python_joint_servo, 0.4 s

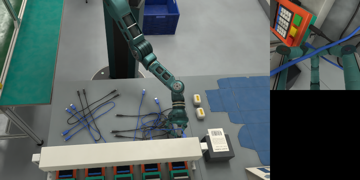R joints -62 43 45 113 42 74, 497 528 48, 51 20 -84, -78 -31 -55, 1, tips 0 -5 134, 9 5 137, -10 6 136. Torso joints 616. Base. Camera 933 427 1086, -50 -15 -85, -35 94 4
arm.servo_j([-1.082, 0.756, 0.778, 1.968, 0.735, 1.293])
arm.gripper.move(0.001)
arm.move_thumb(0.000, -0.005, 0.134)
arm.move_index(0.009, 0.005, 0.137)
arm.move_middle(-0.010, 0.006, 0.136)
torso.move(0.616)
base.move(0.000, 0.000, 0.000)

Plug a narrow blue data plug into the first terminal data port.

arm.servo_j([-1.079, 0.792, 0.701, 1.927, 0.716, 1.349])
arm.gripper.move(0.000)
arm.move_thumb(0.000, -0.001, 0.131)
arm.move_index(-0.002, -0.002, 0.128)
arm.move_middle(0.000, 0.000, 0.129)
